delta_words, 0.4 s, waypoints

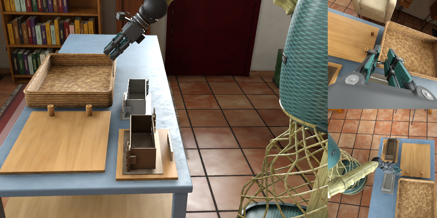R -178 401 1244, -69 73 -4, -8 -1 100, 21. Camera 1459, 2 45 89, 100 -4 0

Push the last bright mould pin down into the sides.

R right 117 down 18 away 115 tipaway 1 cw 1 close 21
